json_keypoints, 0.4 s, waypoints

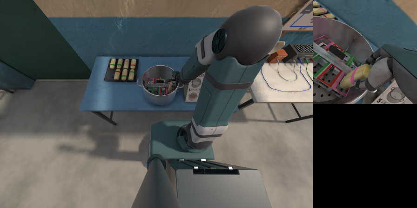R 473 53 238, 1 10 -99, 100 -5 0, 26, tips 15 18 124, 15 74 125, 6 44 63. Base. Head 0 66. Camera 0 173 890, 41 0 -91, 0 -100 0
{"arm": {"points": [472.4, 40.8, 357.4, 450.7, 54.1, 237.9, 496.2, 51.6, 238.0], "thumb": [14.9, 18.5, 124.2], "index": [14.7, 73.7, 125.3], "middle": [6.0, 44.5, 63.1]}, "base": [0.0, 0.0, 0.000], "head": [0.004, 1.150]}

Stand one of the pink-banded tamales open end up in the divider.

{"arm": {"points": [472.8, 39.0, 324.3, 458.3, 52.2, 204.9, 489.0, 50.1, 204.9], "thumb": [15.1, 25.6, 123.3], "index": [15.5, 66.1, 124.2]}, "base": [-0.1, 0.0, 0.000]}
